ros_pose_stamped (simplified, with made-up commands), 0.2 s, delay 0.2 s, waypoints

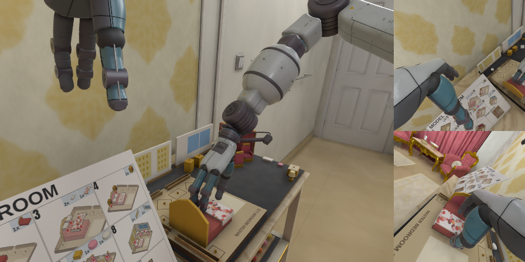R 531 143 885, 0 18 -98, -21 96 17, 69, tips 21 13 153, 30 103 154, 5 103 154. L 464 452 1228, 0 0 -100, -100 0 0, 119, tips 22 14 152, 30 -130 154, 6 -130 154. Base. Camera 130 564 1287, 70 -63 -34, -65 -76 5
right_pose: {position: {x: 0.5310, y: 0.1430, z: 0.8846}, orientation: {x: -0.105, y: 0.990, z: 0.089, w: 0.010}}
right_gripper: {position: 0.0694}
right_thumb: {thumb_x: 0.0214, thumb_y: 0.0130, thumb_z: 0.1534}
right_index: {index_x: 0.0296, index_y: 0.1031, index_z: 0.1544}
right_middle: {middle_x: 0.0055, middle_y: 0.1025, middle_z: 0.1539}
left_pose: {position: {x: 0.4641, y: 0.4519, z: 1.2281}, orientation: {x: 0.707, y: -0.707, z: 0.002, w: 0.000}}
left_gripper: {position: 0.1190}
left_thumb: {thumb_x: 0.0215, thumb_y: 0.0137, thumb_z: 0.1519}
left_index: {index_x: 0.0299, index_y: -0.1297, index_z: 0.1536}
left_middle: {middle_x: 0.0058, middle_y: -0.1302, middle_z: 0.1545}
base: {forward: 0.0000, left: 0.0000, turn_left: 0.000}

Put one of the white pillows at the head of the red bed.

right_pose: {position: {x: 0.5654, y: 0.1076, z: 0.8986}, orientation: {x: -0.143, y: 0.986, z: 0.078, w: 0.022}}
right_thumb: {thumb_x: 0.0214, thumb_y: 0.0125, thumb_z: 0.1534}
right_index: {index_x: 0.0297, index_y: 0.1033, index_z: 0.1545}
right_middle: {middle_x: 0.0055, middle_y: 0.1019, middle_z: 0.1540}
left_pose: {position: {x: 0.4637, y: 0.4518, z: 1.2282}, orientation: {x: 0.707, y: -0.707, z: 0.000, w: 0.000}}
base: {forward: -0.0004, left: -0.0001, turn_left: 0.000}
